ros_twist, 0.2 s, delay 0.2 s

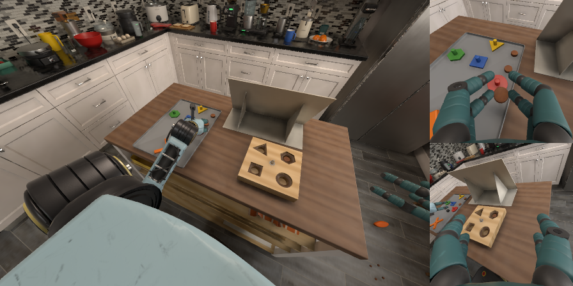R 463 -239 1113, 64 60 -47, 53 -80 -29, 112, tips 19 -66 131, 19 66 131, -19 66 131, -19 -66 131. L 473 393 965, 70 40 -59, 49 -87 -1, 21, tips 19 19 131, 19 -19 131, -19 -20 131, -19 19 131. Base. Head 35 51. Camera 114 43 1433, 51 36 -78, 57 -82 0

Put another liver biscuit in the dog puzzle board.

right_twist: {linear: {x: 0.000, y: 0.000, z: 0.000}, angular: {x: 0.00, y: 0.00, z: 0.00}}
right_gripper: {position: 0.112}
right_thumb: {thumb_x: 0.000, thumb_y: 0.000, thumb_z: 0.000}
right_index: {index_x: 0.000, index_y: 0.000, index_z: 0.000}
right_middle: {middle_x: 0.000, middle_y: 0.000, middle_z: 0.000}
right_ring: {ring_x: 0.000, ring_y: 0.000, ring_z: 0.000}
left_twist: {linear: {x: 0.078, y: -0.219, z: 0.005}, angular: {x: 0.01, y: -0.03, z: -0.66}}
left_gripper: {position: 0.022}
left_thumb: {thumb_x: 0.000, thumb_y: 0.000, thumb_z: 0.000}
left_index: {index_x: 0.000, index_y: 0.000, index_z: 0.000}
left_middle: {middle_x: 0.000, middle_y: 0.006, middle_z: 0.000}
left_ring: {ring_x: 0.000, ring_y: 0.000, ring_z: 0.000}
cmd_vel: {linear: {x: 0.000, y: 0.000}, angular: {z: 0.00}}
head: {pan: 0.00, tilt: 0.00}
